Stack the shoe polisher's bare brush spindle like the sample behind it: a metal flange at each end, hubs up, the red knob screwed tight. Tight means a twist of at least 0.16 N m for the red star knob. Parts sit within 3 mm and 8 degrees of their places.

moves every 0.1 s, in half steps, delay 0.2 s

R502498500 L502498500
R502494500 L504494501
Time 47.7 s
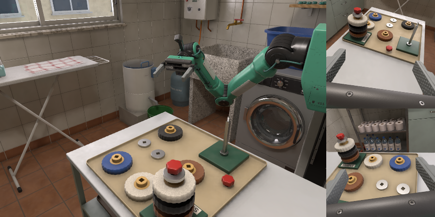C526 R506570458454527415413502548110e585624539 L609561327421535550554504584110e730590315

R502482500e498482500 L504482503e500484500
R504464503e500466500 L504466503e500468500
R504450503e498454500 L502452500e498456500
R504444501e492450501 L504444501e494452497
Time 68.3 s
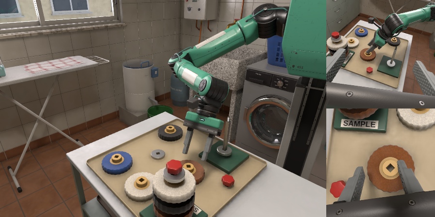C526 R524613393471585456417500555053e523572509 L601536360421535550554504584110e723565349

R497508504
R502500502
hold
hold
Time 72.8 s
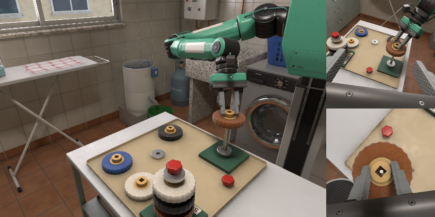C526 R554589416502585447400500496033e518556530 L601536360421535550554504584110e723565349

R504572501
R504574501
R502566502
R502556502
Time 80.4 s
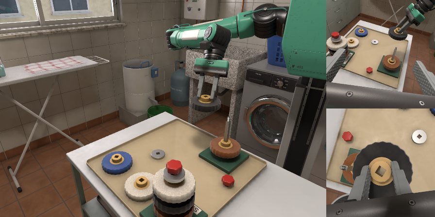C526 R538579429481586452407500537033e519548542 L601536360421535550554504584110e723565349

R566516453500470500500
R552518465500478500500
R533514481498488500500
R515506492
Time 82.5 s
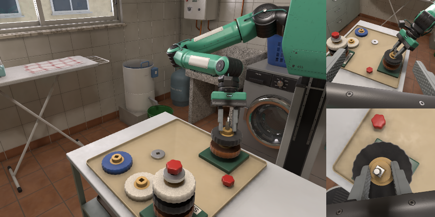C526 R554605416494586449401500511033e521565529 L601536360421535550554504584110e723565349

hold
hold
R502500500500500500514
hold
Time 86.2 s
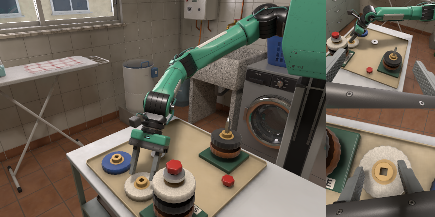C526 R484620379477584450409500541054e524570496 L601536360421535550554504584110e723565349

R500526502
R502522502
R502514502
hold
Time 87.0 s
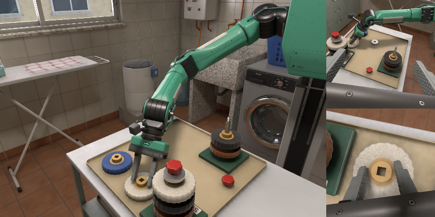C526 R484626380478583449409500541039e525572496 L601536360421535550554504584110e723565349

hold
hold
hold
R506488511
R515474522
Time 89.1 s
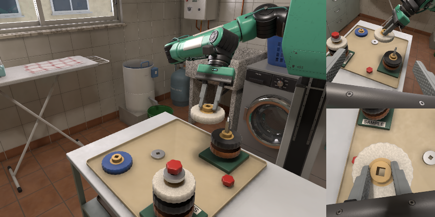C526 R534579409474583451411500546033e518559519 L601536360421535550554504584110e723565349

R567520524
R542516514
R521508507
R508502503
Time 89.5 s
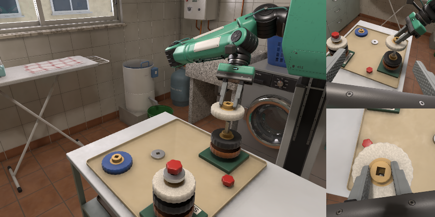C526 R553581416473583451412500548033e519562517 L601536360421535550554504584110e723565349

hold
hold
R500506500
R498514500500502500500
R498522500
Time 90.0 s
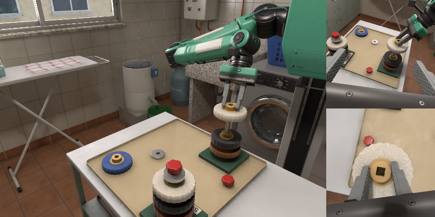C526 R554582416474583451412500548033e519563516 L601536360421535550554504584110e723565349

R502528502
R502534502
R502536502
R502540502
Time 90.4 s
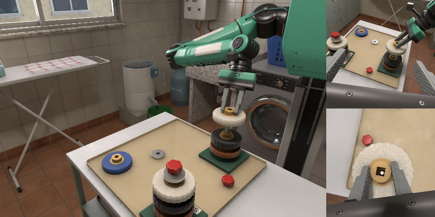C526 R554587416473583452412500548033e520565517 L601536360421535550554504584110e723565349

R502544502
R502536502
R502522500
R502508500
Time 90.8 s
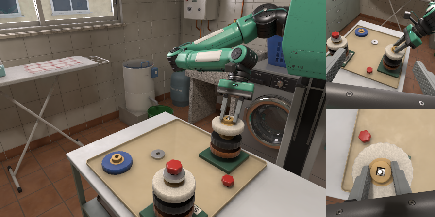C526 R554596416473583452412500548033e521568520 L601536360421535550554504584110e723565349

hold
hold
R502500502500500500514
hold
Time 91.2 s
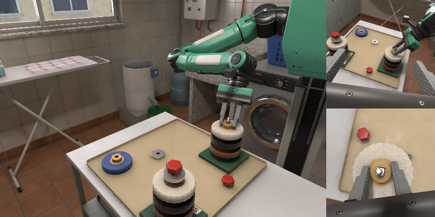C526 R554599416473583451412500548033e522570521 L601536360421535550554504584110e723565349

hold
hold
R502490500
R504478499
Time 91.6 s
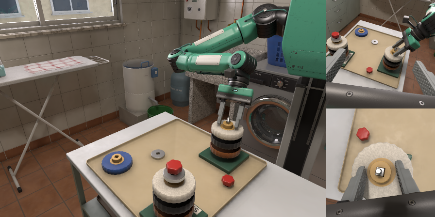C526 R554599416473583452412500548047e522570521 L601536360421535550554504584110e723565349

R499456496500502500505
R487430494500504500500e486470474
R461432492502506500510
R428456493502508500500
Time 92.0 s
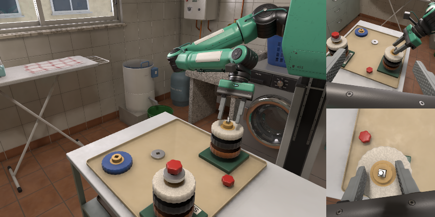C526 R553593415473583452413500549052e521569519 L601536360421535550554504584110e723565349

R407496498500508498507
R404532506500510498500
R407556511500510500506
R413566512500510500500
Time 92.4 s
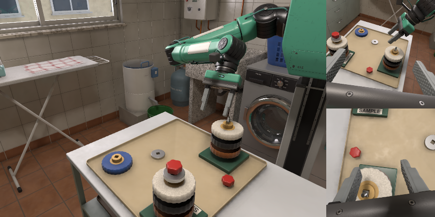C526 R540586414471584454415500553064e519562521 L601536360420535550554504584110e723565349

R417574514502510500500
R421576515502510500500
R421578515500510500500
R421576513500510500500
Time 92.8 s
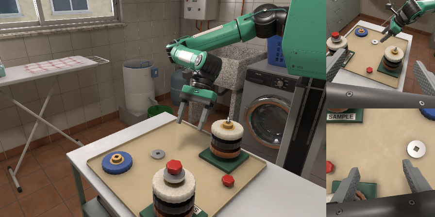C526 R519602417468585458420500560070e520562530 L601536360421535550554504584110e723565349

R425574513500508500503
R430570510500506500500
R442556510500506500500e503508492
R461536506
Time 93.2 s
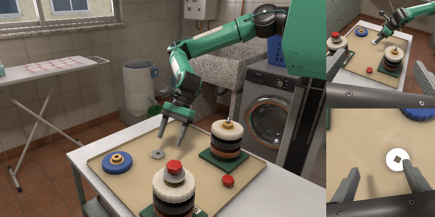C526 R502618419466585460424500565073e522564534 L601536360421535550554504584110e723565349

R477518503
hold
hold
hold
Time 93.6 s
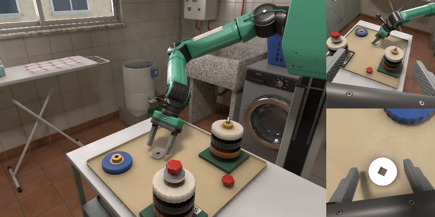C526 R494626420465585461425500566073e522565534 L601536360421535550554504584110e723565349

hold
R502508502500502500495
R502518500500502500488
R504524501
R502522502
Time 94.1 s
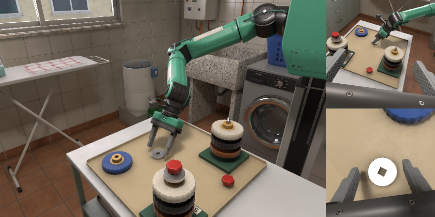C526 R494626420465585461426500567069e522565533 L601536360421535550554504584110e723565349

R502512502
R502502500
hold
R502496500500500500460
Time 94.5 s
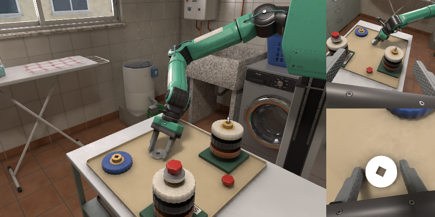C526 R494631420465585461426500567061e523567533 L601536360421535550554504584110e723565349

R502496500500500500460
R502498500500500500460
R502498500500500500490
R502498500500500500490
R502498500500500500490
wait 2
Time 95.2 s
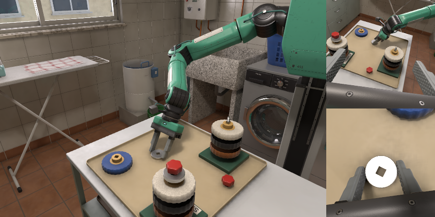C526 R495631420465585461426500567051e523567533 L601536360421535550554504584110e723565349

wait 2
R510488501500498500500
R520476501500496500500
R536454499500492502500
R551438497500488502500
R561424497500486500500
R565418495500482498500
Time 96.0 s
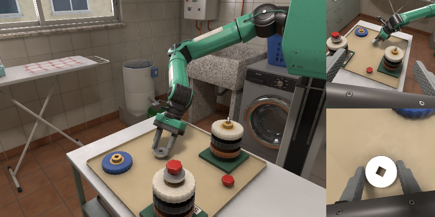C526 R497628420466585460424500566050e523566534 L601536360421535550554504584110e723565349

R567414496500480500500
R569416496500478500500
R570416494500476500500
R570418494500476500500
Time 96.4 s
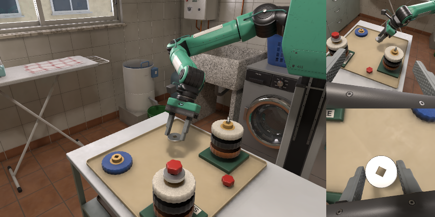C526 R511610419471585456416500555050e521561536 L601536360421535550554504584110e723565349

R574420495500478500500e488480482
R579426496500478500500
R588440495500478500500
R596458494500480500500
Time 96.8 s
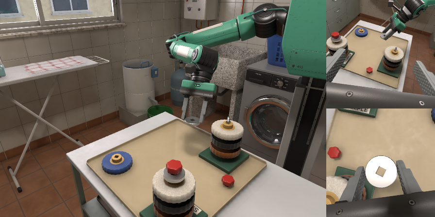C526 R524595418478585452409500542050e519556534 L601536360421535550554504584110e723565349

R594484496500484500500
R585506498500486500500
R563516501500490498500
R540514502500494498500
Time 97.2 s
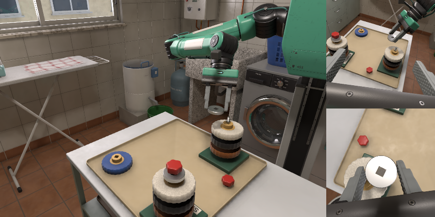C526 R543584416485585449404500528050e518557528 L601536360421535550554504584110e723565349

R520506501
hold
hold
hold
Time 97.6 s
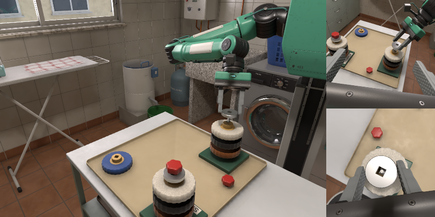C526 R554587416489585449402500522050e519561524 L601536360421535550554504584110e723565349

R500506502
R500516502
R500526502
R502530500
R502526502
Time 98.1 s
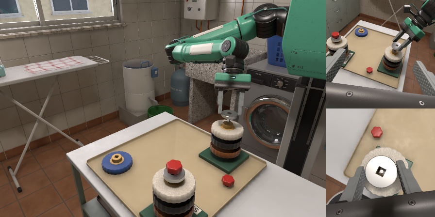C526 R554589416489585449402500522050e519561525 L601536360421535550554504584110e723565349

R502520502
R502512502
hold
hold
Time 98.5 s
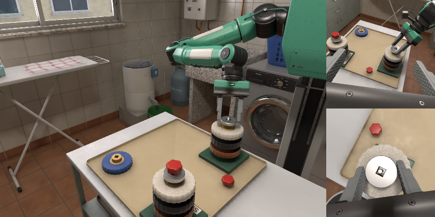C526 R554595416489585449402500522050e520563526 L601536360421535550554504584110e723565349

hold
R500502500500500500514
hold
hold
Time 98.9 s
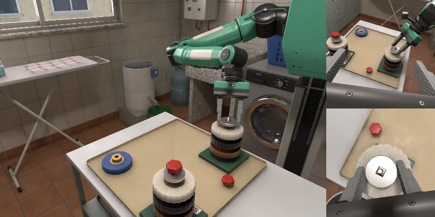C526 R554595416489585449402500522052e520563526 L601536360421535550554504584110e723565349

hold
R504490499502500500500
R503482492504498501500
R498474475508496501500
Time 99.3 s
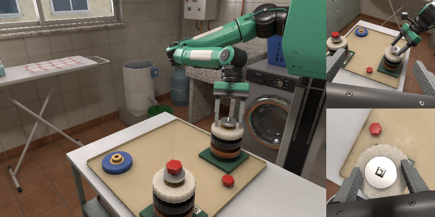C526 R554596416489585449402500522064e520564526 L601536360421535550554504584110e723565349

R491470452514492500500e491492424
R486486433522488499496
R483516423529484498500
R489544424531484498494
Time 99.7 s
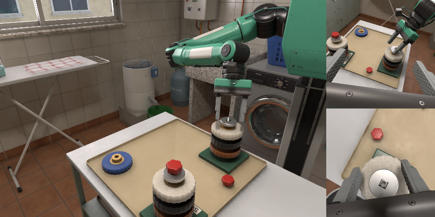C526 R553591409491589455402499518064e519563517 L601536360421535550554504584110e723565349

R494560432533484499500
R500572443533482499500
R503582454531482498500
R501588464528484500500
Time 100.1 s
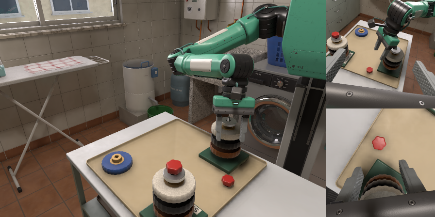C526 R550599395496596474400498507058e521564494 L601536360421535550554504584110e723565349

R500586474524486500500
R498572486516490500500
R499550494510494499500
R498526500
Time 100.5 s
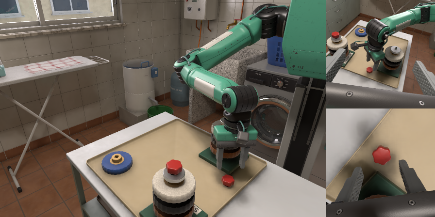C526 R551617386500600495400499494058e528568479 L601536360421535550554504584110e723565349

hold
hold
R502498502
hold
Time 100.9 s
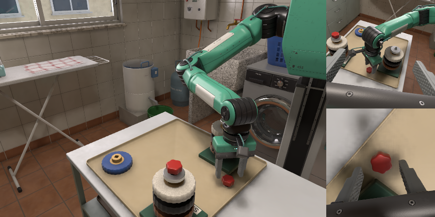C526 R550625385500600500400500492058e530570476 L601536360420535550554504584110e723565349

R500504502500500500495
R500516500502502500500
R500524500500502500494
R500526502
R500518502
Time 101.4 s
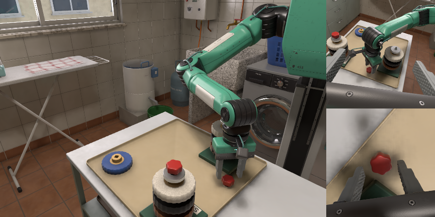C526 R550626385500600500400500492053e530571476 L601536360421535550554504584110e723565349

R502508502
hold
hold
R500498502500500500460
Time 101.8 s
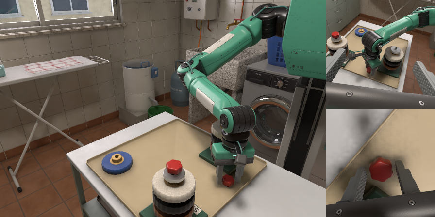C526 R550630385500600500400500492047e531572476 L601536360421535550554504584110e723565349

R500498502500500500460
R500498502500500500463
hold
hold
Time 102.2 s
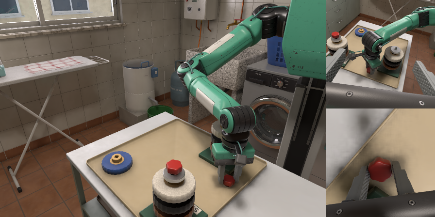C526 R550631385500600500400500492037e531572476 L601536360421535550554504584110e723565349

hold
R502490500500496502500
R500482500500488502500
R500470500500478500500
R498462500500470500500
R500456500500466500500
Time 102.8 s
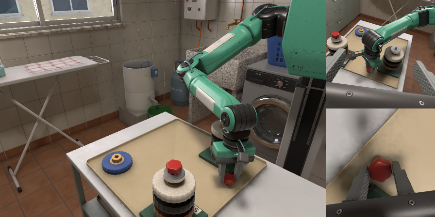C526 R550628385499600500401499486037e531571476 L601536360421535550554504584110e723565349

R500456502500462500500
R501458504500460500500
R501462506502460498500
R501462506500462498500
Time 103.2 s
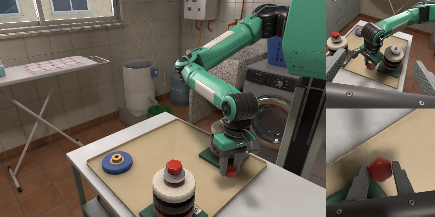C526 R550620384499600500408499461037e528566475 L601536360421535550554504584110e723565349

R503464508500462500500
R503466510500460500500
R503468510500460500500
R503468510500460500500
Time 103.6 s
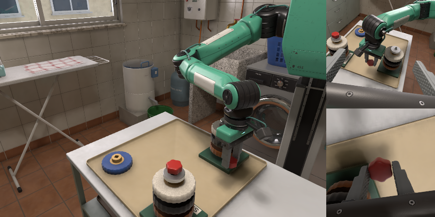C526 R550613385500600500420500439037e526562475 L601536360421535550554504584110e723565349

R502468512500460500500
R502470512500462500500
R502470512500462500500
R504470515502460500500
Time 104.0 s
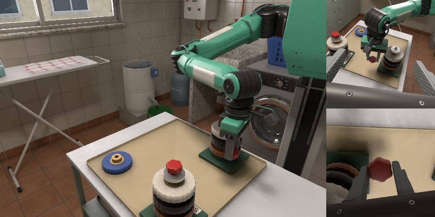C526 R550606388500600500445500417037e524558476 L601536360421535550554504584110e723565349

R504470517500460500500
R504470515500462500500
R504472517500462500500
R504474517500460500500
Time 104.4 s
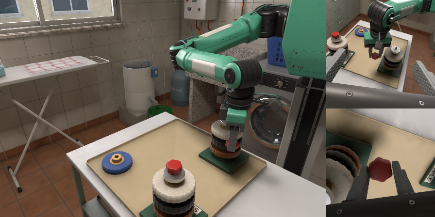C526 R551600390500600500471500404037e522554478 L601536360421535550554504584110e723565349

R503474519500460500500
R505474519500460500500
R505474521502462500500
R505474521502462500500
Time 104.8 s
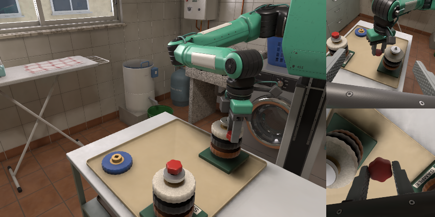C526 R552595393500600499500499400037e520550480 L601536360421535550554504584110e723565349

R505476523500460500500
R504476525500460500500
R504478527500462498500
R506478527500460498500
